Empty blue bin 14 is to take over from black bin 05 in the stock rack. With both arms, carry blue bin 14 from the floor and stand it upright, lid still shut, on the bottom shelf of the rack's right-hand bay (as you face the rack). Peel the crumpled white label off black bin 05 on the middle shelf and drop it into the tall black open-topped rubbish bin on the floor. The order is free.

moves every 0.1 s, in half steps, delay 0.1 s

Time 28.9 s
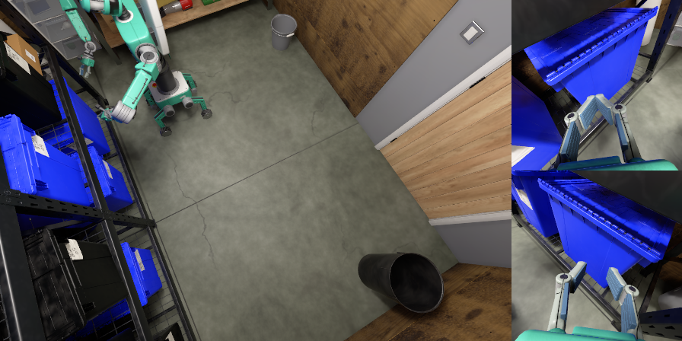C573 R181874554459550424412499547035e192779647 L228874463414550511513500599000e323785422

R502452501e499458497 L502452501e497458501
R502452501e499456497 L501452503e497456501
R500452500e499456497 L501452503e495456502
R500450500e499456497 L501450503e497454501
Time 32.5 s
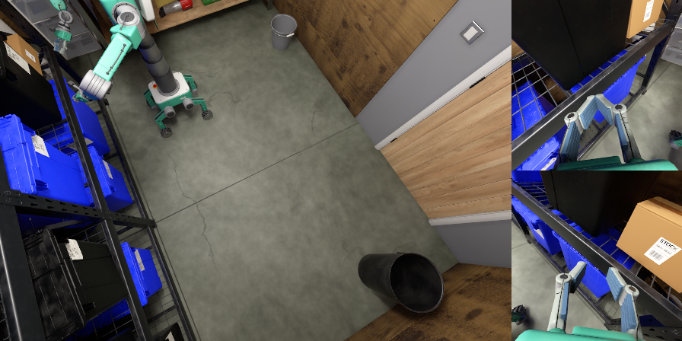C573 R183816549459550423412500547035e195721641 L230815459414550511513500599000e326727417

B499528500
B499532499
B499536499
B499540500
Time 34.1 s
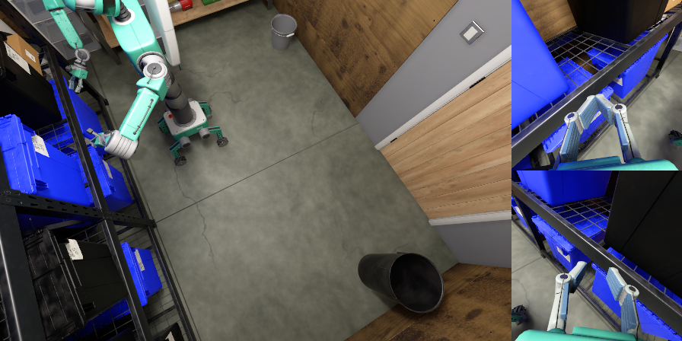C573 R228815471459550424412499547035e239721563 L274815380414550512513500599000e369727338

B498575500
B498575499
B498575499
B498576500
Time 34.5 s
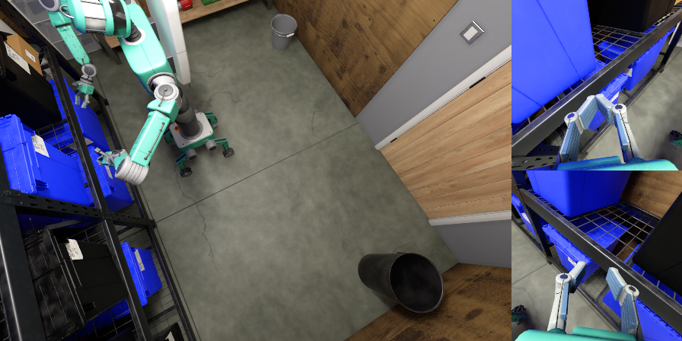C573 R243815443459550424412499547035e255721535 L290815352414550512513500599000e385727310

B498576500
B498575500
B498575500
B498574499
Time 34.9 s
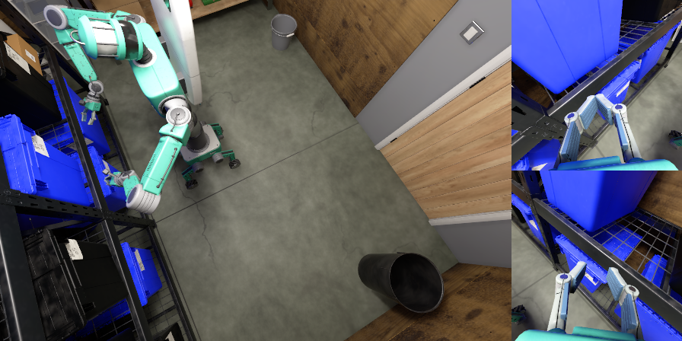C573 R259815414459550424412499547035e271721506 L306815323414550512513500599000e400727281

B498573499
B498572500
B498570500
B498568499
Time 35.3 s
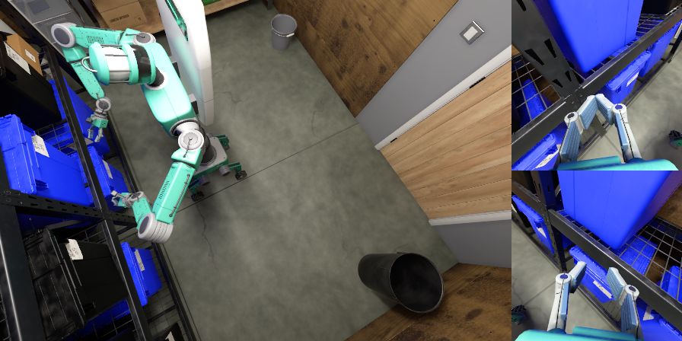C573 R274815387459550424412499547035e286721479 L321815296414550512514500599000e415727254

B498566499
B498563500
B498560500
B498557500
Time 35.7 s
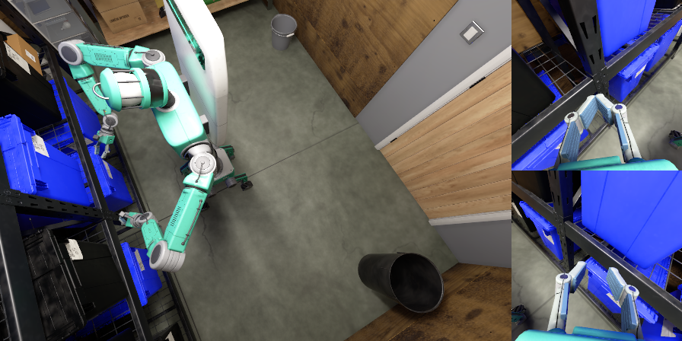C573 R288815362458550424412499548035e300721455 L334815271414550512514500599000e428727230

B498555500
B499551500
B499547499
B499543499
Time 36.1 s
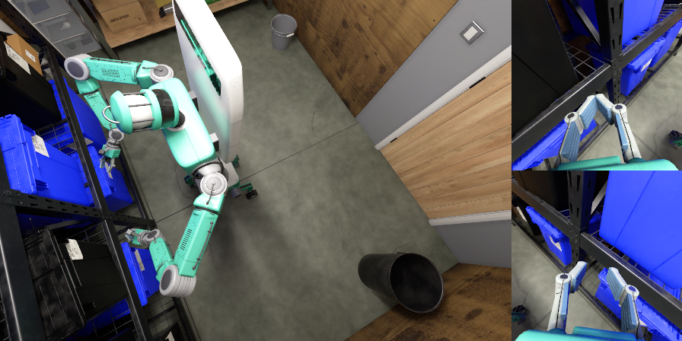C573 R299815343458550424412499548035e311721436 L345815252414550512514500599000e439727210

B499540500
B499536500
B499532500
B499527500
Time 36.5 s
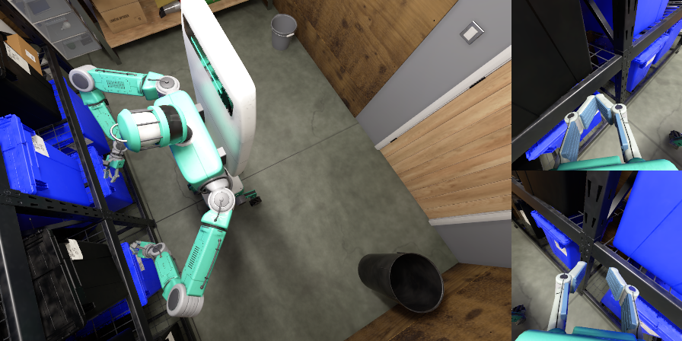C573 R306815329458550424412499548035e318721422 L352815238414550512514500599000e446727196

B499523500
B499519500
B500514500
B500509500
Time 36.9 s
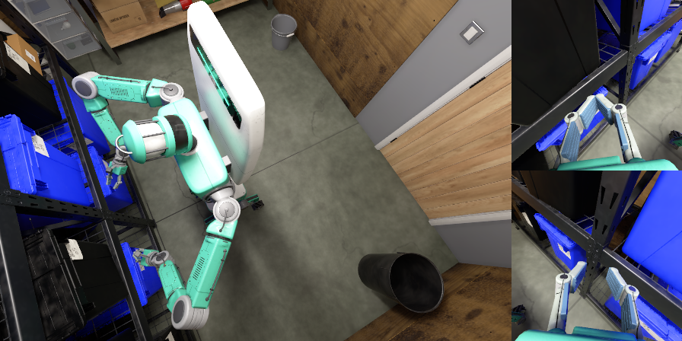C573 R310815322458550424412499548035e323721415 L357815231414550512514500599000e450727189

R500498504 B500505500
hold
hold
hold
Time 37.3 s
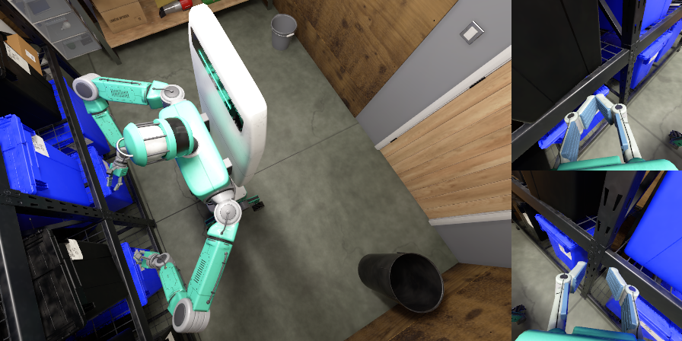C573 R311815321458550424412499548035e323721414 L357815230414550512514500599000e451727188

hold
hold
R506466492494500504505
R511434483487498507513
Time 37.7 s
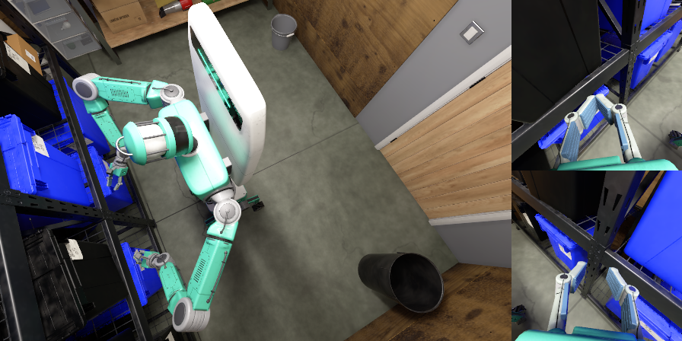C573 R311813320458548423412499548035e323720414 L357815230414550512514500599000e451727188

R515410479482496509500
R516402477479496510514e506474523
R515396474479498510500e507476522
R516396472478498511508
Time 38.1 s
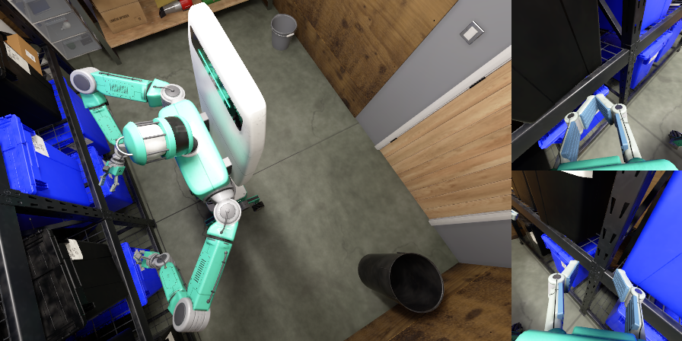C573 R314793315457534417411500546056e325713418 L357815230414550512514500599000e451727188

R515396474478496511500
R517396475478496511506
R517402475479496510500
R516408477480496508505e505486507
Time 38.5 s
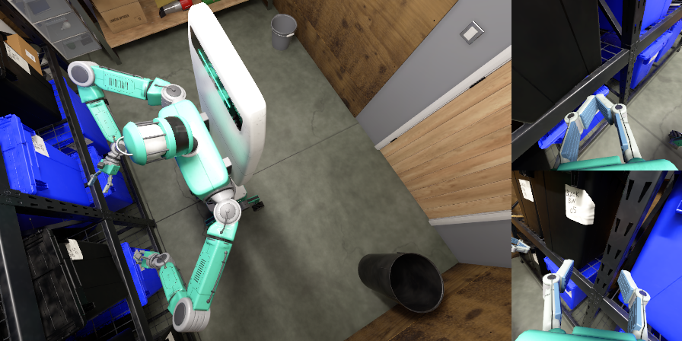C573 R318771309457518411410500544071e326707420 L357815230414550512514500599000e451727188

R513420480483498507500
R509436487486498506500
R506464492491498504500
R503486499
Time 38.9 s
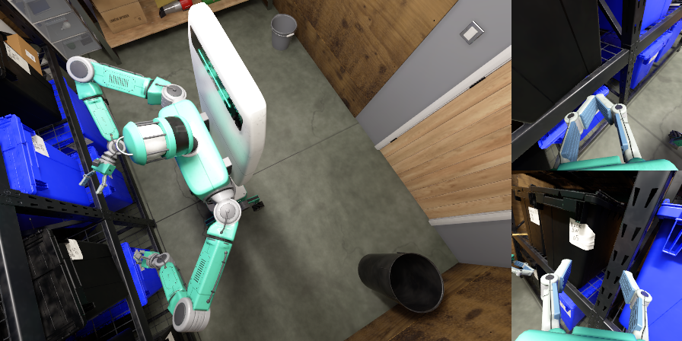C573 R319759306458507410409500542076e327704422 L357815230414550512514500599000e451727188

hold
L501496503
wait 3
R503498504
hold
hold
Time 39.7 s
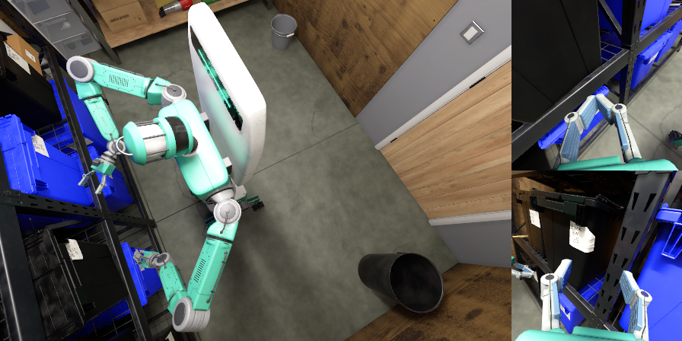C573 R319759306458507410409500542076e327705422 L357815230414550512514500599000e451727188

hold
R492502476500496500500 L483496507500498500500
R482506451500492500500 L461494514500496500500
R473512430497490501500 L445494519500494500500
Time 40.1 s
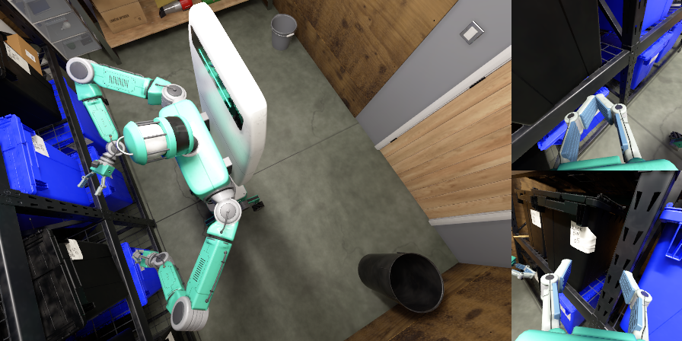C573 R318759300461507408408500540076e326705417 L353815231414550511513500599000e446727189

R470516422497488501500 L437492522500494500500
R472516418499486502500 L434492525498494499500
R473512417499486502500e491538439 L434490525498492499500e433498535
R471512416498486499500e493544438 L434490525500494500500e440502534
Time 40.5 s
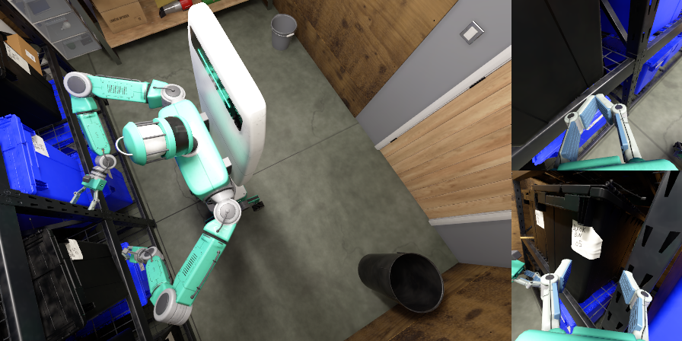C573 R311763282470505405405499530076e324711403 L338814236414550507508500600000e432725196

R470514417498486499500 L435492523500496500500e439498541
R472512418497488501500 L436490519499496502500e431480552
R476508420499492502500 L441490515e429470560
R481508427500494500500 L451492513e440474557
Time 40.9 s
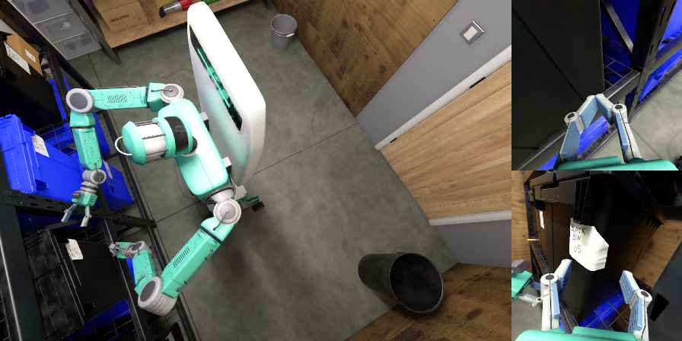C573 R304767264478504402402500522076e324720390 L324813240413550505505500600000e419722207

R486500435 L456488511e453482548
R491498448 L464490509e466492536
R493496461 L472492506e474496529
R497496479 L487496504e485502517
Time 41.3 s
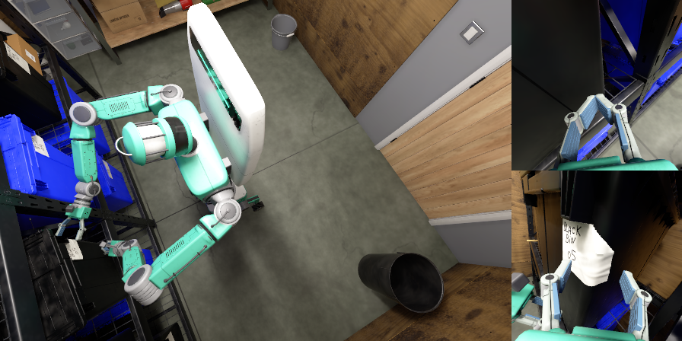C573 R301767252480504402402500520076e326725379 L316812241413550505505500600000e411718215

Le495504506
hold
L503496504
hold
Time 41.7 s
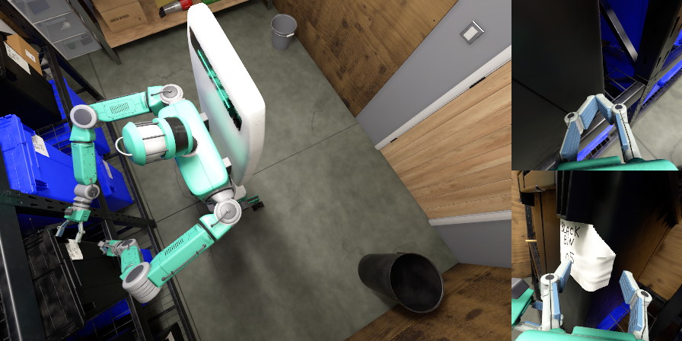C573 R301767251479504402402500521076e326725378 L315812241413550504505500600000e410718215

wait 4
R503496499
R503494495
R502494492
R502496492
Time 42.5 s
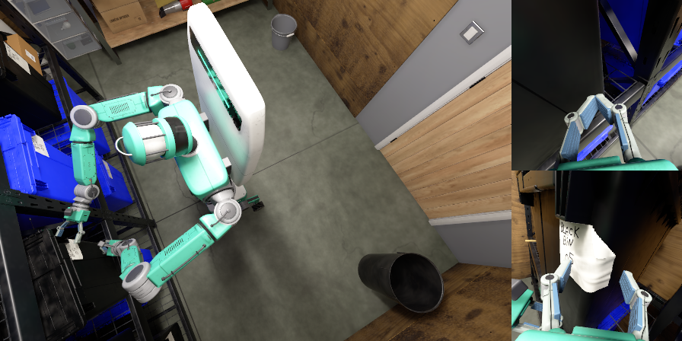C573 R301767250479504402402500521076e326725377 L315812242413550504505500600000e410718215

R503496490
R503496490 L503496504
R502496492
R502496492
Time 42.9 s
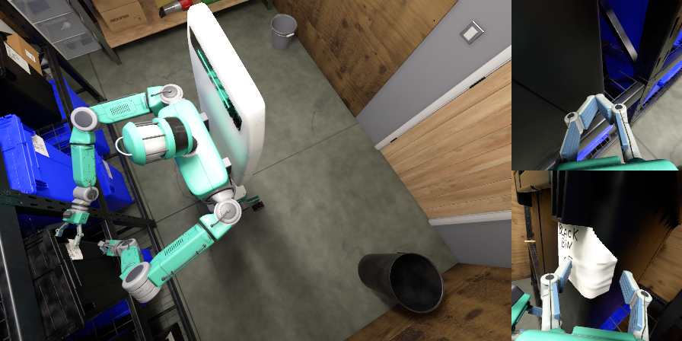C573 R301767247479504402402500521076e327726375 L315812242413550504505500600000e410718216

R500496491
R500496491
R500496491
R503496504
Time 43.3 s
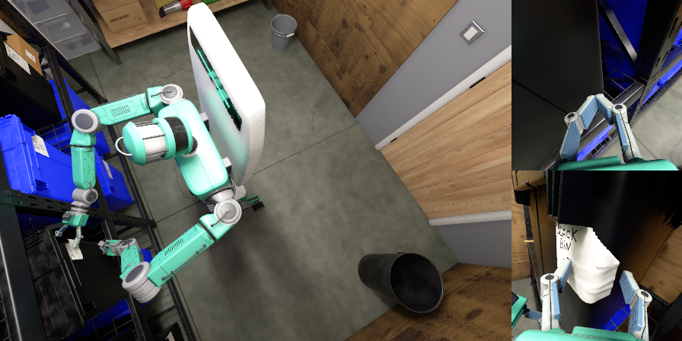C573 R301767245480504402402500520076e327727373 L315812242413550504505500600000e410718216

hold
hold
hold
hold
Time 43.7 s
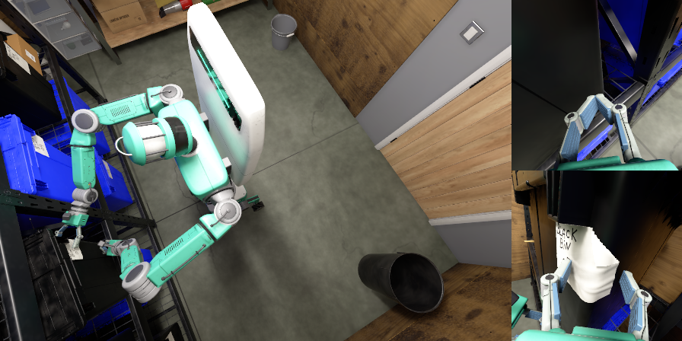C573 R301767246480504402402500520076e327726373 L315812242413550504505500600000e410718216

hold
R503494504500500500488
R504494506497500501476
R504496509
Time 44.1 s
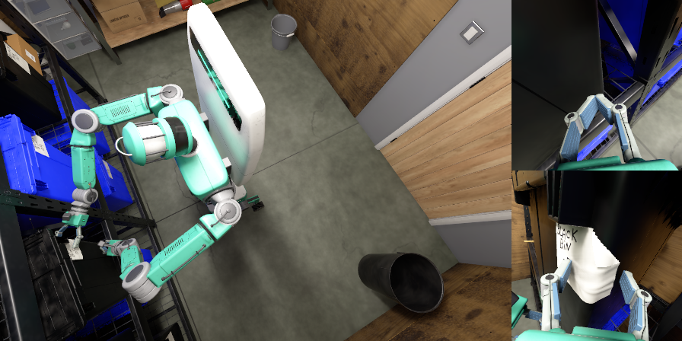C573 R301767246480504402402500521076e327726374 L315812242413550504505500600000e410718215

R504498509500500500460
R504496509500500500460
R499496511500500500460
R500494504500500500490
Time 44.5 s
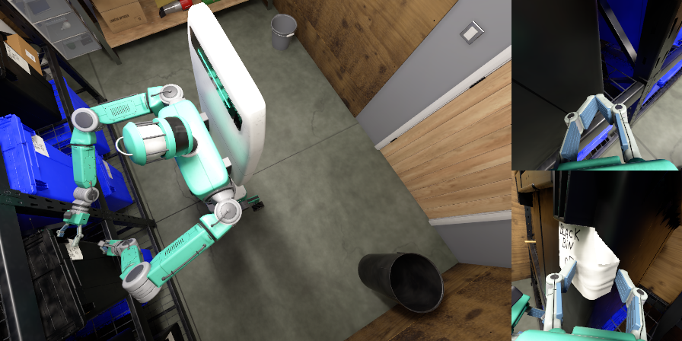C573 R301767248480503402402499520058e326726376 L315811242413550504505500600000e410718216

R500494500501502498490
R500494496499504497490
R500494496499504497490
R500494500499502497490
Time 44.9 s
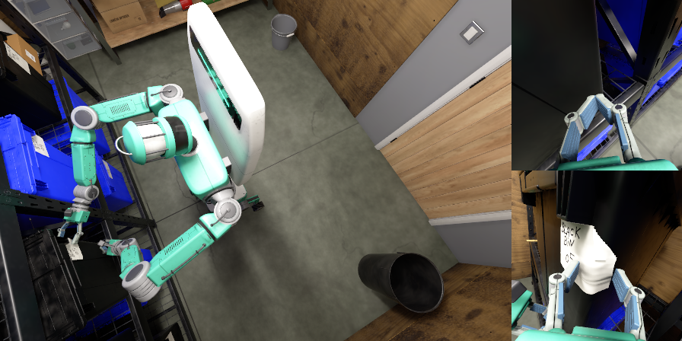C573 R301767249480503402402499520054e326726377 L315811242413550504505500600000e410718216

R502494505
R503494513
R505492516499502497490
R509492518499502497490
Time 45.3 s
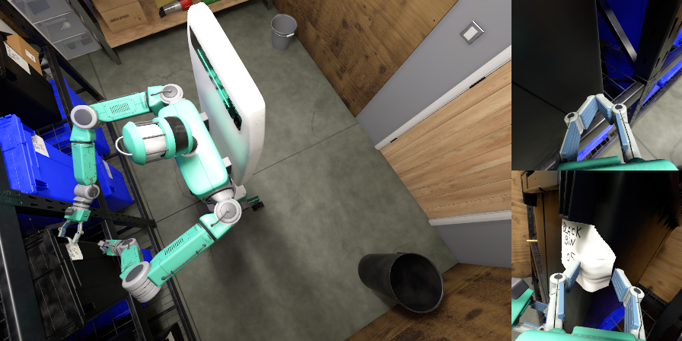C573 R302767251481503402402499519050e326725379 L315812242413550504505500600000e410718215

R511492519499502497490
R516492517499502497490
R520492513499502497490
R524492501499502497490
